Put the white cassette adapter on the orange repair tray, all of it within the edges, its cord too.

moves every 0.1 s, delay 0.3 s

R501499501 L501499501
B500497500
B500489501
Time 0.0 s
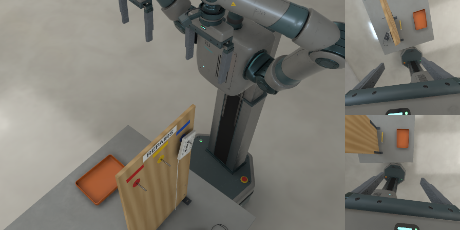C550 R475683500500600500435500576128e457638580 L531674441500600500434500576128e609634422

B499477501
B499466502
B499456502
B499447503
B498439503
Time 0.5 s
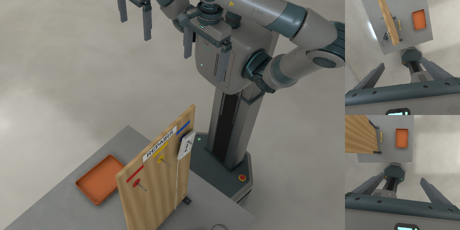C550 R472683502500600501434499575128e454638583 L528674444500600501434499575128e606634425

B498434504
B499431504
B499430504
B498431504
B498434504
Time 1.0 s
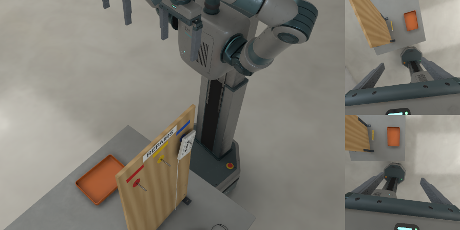C550 R453683526500600500434500575128e436639603 L509674468500600500433500575128e590634447

B499438503
B499445503
B499454503
B499464502
B499474501
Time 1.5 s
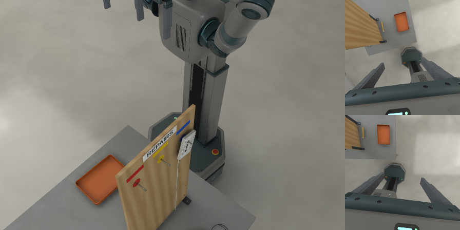C550 R430683551500600500433500574128e413638628 L488674494500600500432500574128e569634474

B499486501
hold
hold
hold
hold
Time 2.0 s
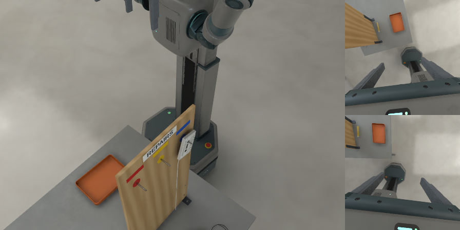C550 R421683561500600500432500573128e402638639 L479674504500600500432500573128e559635487

hold
hold
hold
hold
hold
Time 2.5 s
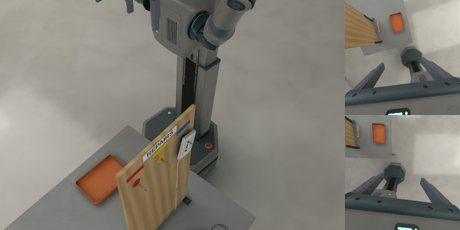C550 R422683560500600500432500573128e402638640 L480674503500600500432500573128e559634487

L505499495500501501500
L509499490499503502500
L517499478499506505500
L525499467498509507495
L533499456498512509500e541530474
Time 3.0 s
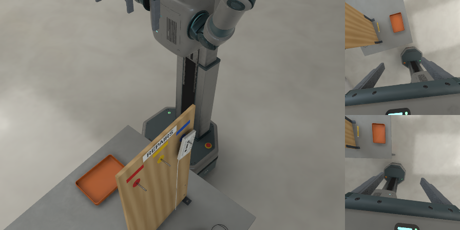C550 R422683560500600500432500573128e402638640 L481674502499600500433500574128e560635486

L537500449497514510497e545535473
L538501447497515511500e546539473
L537502447497515511500e544542474
L535504449497515511500e541544476
L533506451497515511495e537545479
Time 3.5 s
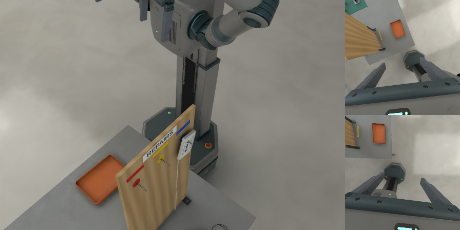C550 R422683560500600500432500573128e402639640 L492674487488599498445495583120e572644478

L531507453496515511500e534545482
L530508454496514511500e531544484
L528509455496514511500e529543487
L527510456496514511495e526542489
L525511458496515511500e523540491
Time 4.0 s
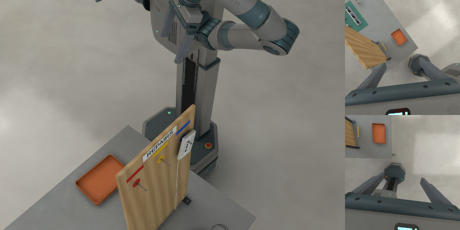C550 R422683560500600500432500573128e401639640 L506676465471596499466491594115e590663469

L524513460497515511500e521539492
L522514461497515511500e519537494
L521515463497515512495
L520517464496515512500
L519518466496515512500
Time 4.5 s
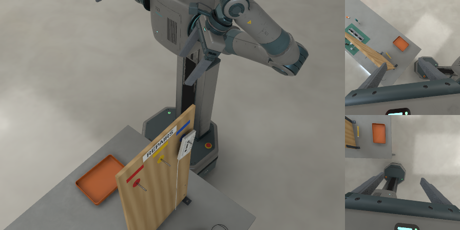C550 R422683560500600500432500573128e401638640 L518682445454589504491491599110e603683464

L517520467496515511500
L516521469497514511495
L514522470497514511500
L512523471497514511500
L511525472496515511500
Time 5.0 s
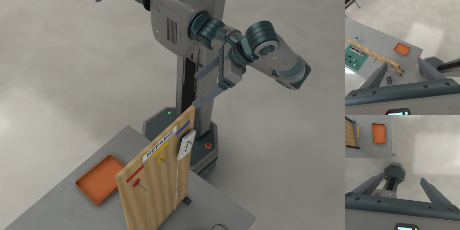C550 R422683560500600500432500573128e401639640 L526690429441580512515497599100e609697462

L510526474496515512495
L509528475496515512500
L508529477497515512500
L506531478497514511500
L505532479497514511495
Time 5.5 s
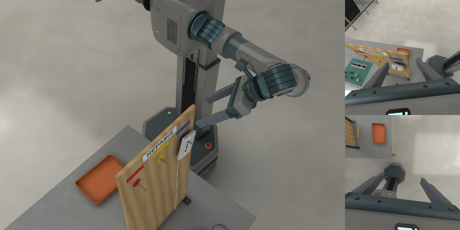C550 R422683560500600500432500573128e401639640 L530700418433571521534504594095e610703462

L503533481496514511500e489502492
L502534483496515511500e485500491
L500533485496514511500e482499489
L500530487497512510500
L500523491498509507500
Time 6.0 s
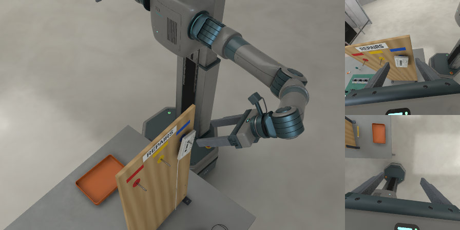C550 R422683560500600500432500573128e401639640 L533714408428561534552515584090e608707460

L500515495498506504500
L499507499499503502500
hold
hold
hold
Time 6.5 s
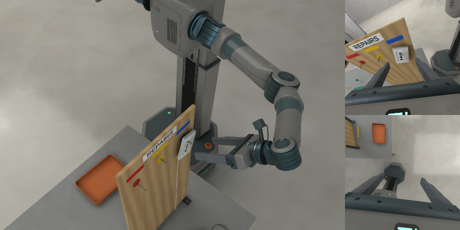C550 R422683560500600500432500573128e401639640 L533725403427553543562524575090e601707456

hold
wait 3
L500497504
hold
hold
L500498503
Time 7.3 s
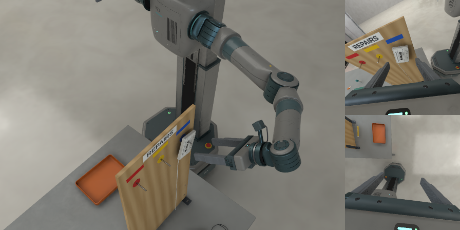C550 R422683560500600500432500573128e401639640 L533725403427553543562525574090e601707455

hold
hold
L500499503500500500497
L498500504
L495502505500500500495
L490506507
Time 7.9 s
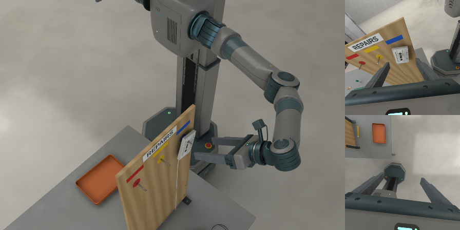C550 R422683560500600500432500573128e401639640 L533725404427553543562525574090e601707456

L485509510500500500496
L479513513
L476514515500500500497
L476514515
L478513514
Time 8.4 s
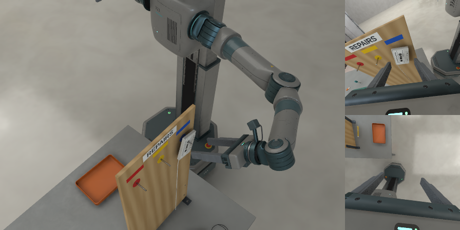C550 R422683560500600500432500573128e401639640 L528728406427553544562524574080e603709456

L484510511
L489506508
hold
L498500503
hold
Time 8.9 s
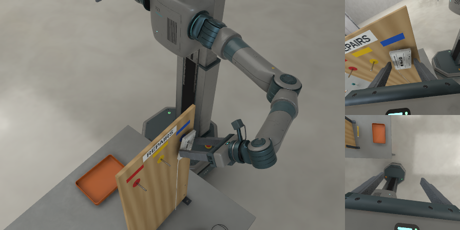C550 R422683560500600500432500573128e401639640 L520734410428553544563524574077e605712457

L500499502499500500460
L500498502499500500460
L500498502499500500460
L500498502500500500490
L500498502500500500490
L500498502500500500490
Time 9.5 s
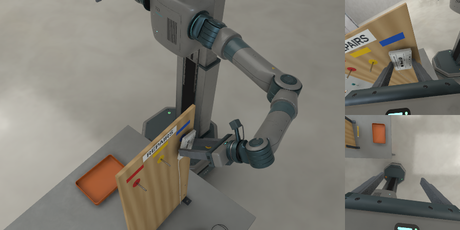C550 R422683560500600500432500573128e401639640 L519734411427554543562525574063e605712457

hold
hold
hold
L500499502
hold
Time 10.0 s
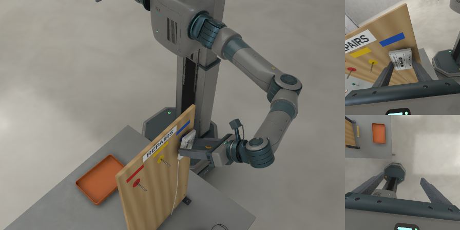C550 R422683560500600500432500573128e401639640 L519734411428554543562525574063e605712457

hold
hold
hold
hold
hold
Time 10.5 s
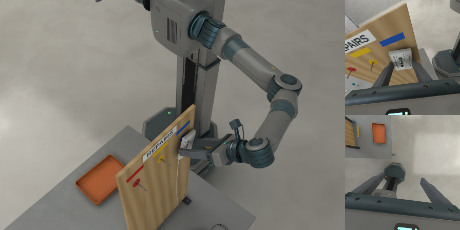C550 R422683560500600500432500573128e401639640 L519734411427554543562525574063e605712457

hold
hold
hold
hold
hold
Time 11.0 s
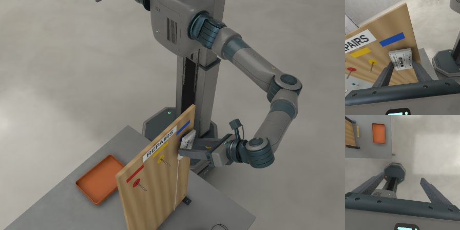C550 R422683560500600500432500573128e401639640 L519734411427554543562525574063e605712457

hold
hold
hold
L506497497
L512497492
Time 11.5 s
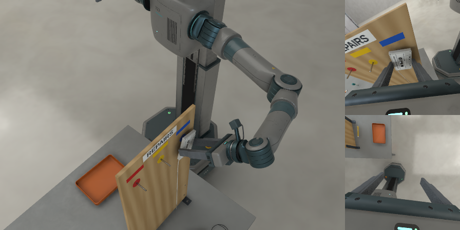C550 R422683560500600500432500573128e401639640 L519734411427554543562525574063e605712457

L518497487
L521498485e490493496
L523497485
L523497488
L523498492499499499500
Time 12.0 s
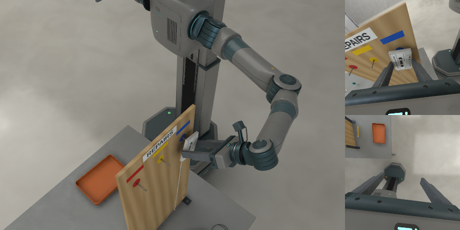C550 R422683560500600500432500573128e401639640 L522734408428554543562525574063e604712457

L524498498499499498500
L525498504499499497500
L526497509498499496500
L526497516498499496500
L524497523498499495500
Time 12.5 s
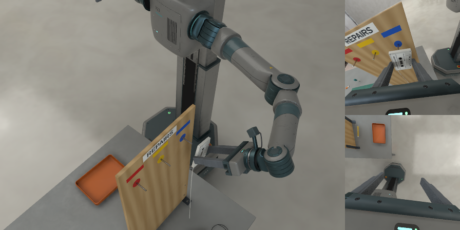C550 R422683560500600500432500573128e401639640 L532734403427554542562525574063e603710456

L519496534498499495500
L513496545497499494500
L508495555497499493500
L506495562497498493500
L505495567497498492500e528532526
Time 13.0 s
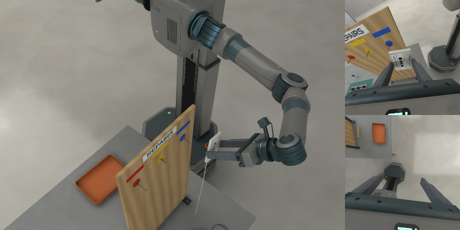C550 R422683560500600500432500573128e401639640 L542733409430560539562523575063e613714462

L505495569497498492500e524531524
L504496569497498492500e519528521
L503496568498498492500e515522518
L499496564498498492500e511517514
L495496559498498492500e506509508
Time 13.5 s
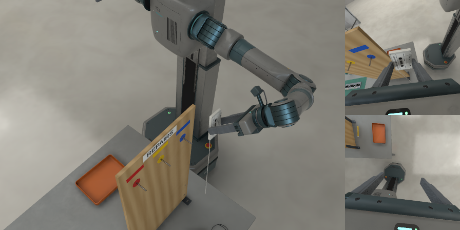C550 R422683560500600500432500573128e401639640 L544732434436569533562520576063e627728474

L488497552498498492500e500502501
L482497546498498492500
L475497539498498492500
L469497533498498493500
L462497525498498493500
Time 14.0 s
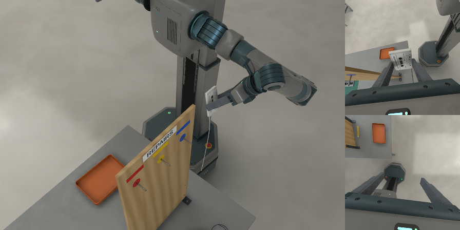C550 R422683560500600500432500573128e401638640 L543731461445579527560516578063e631734479

L456498519498498493500
L449498511498498493500
L444499505498497493500
L438499499498497494500
L434499495498497494500
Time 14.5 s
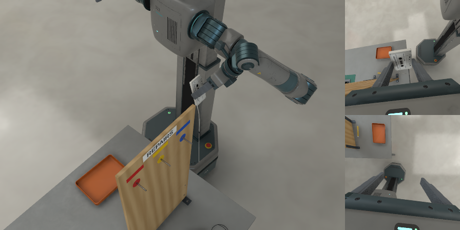C550 R422683560500600500432500573128e401638640 L530730471452585522559512580063e626725473

L432499492498497494500
L431500491497497494500e437452473
L431500491497497494500e434455477
L430499491497497494500e431457481
L430499490497497494500e427463484
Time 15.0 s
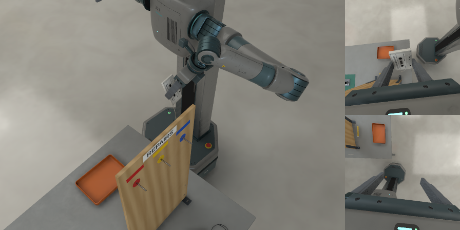C550 R422683560500600500432500573128e401638640 L505730470461590519557508582063e607706459

L430499490497497494500e425467488
L430500490497496494500e423469493
L431500490497496494500e422473497
L431500490497496494500e421476501
L431500490497497494500e420481505
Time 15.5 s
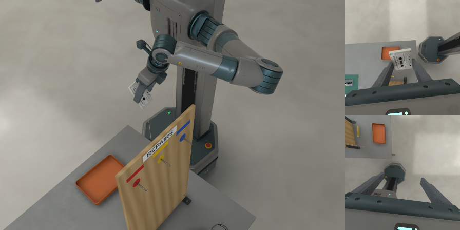C550 R422683560500600500432500573128e402638640 L476731466470594514555505584063e578688451

L431500490497497494500e420485509
L433500490497497495500e421489513
L438501491497497495500e425493516
L443500491497497495500e430496518
L449500492497497496500e435499519
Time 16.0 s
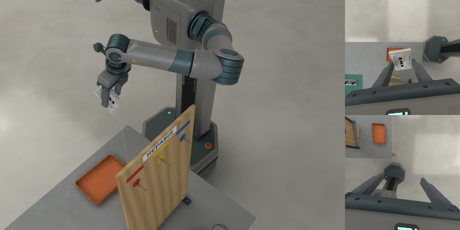C550 R422683560500600500432500573128e402638640 L447731461479597510551502586063e545678451

L455500493497497496500e441501520
L461500494498498497500e448503520
L467500495498498497500
L473499495
L480500497499499498500
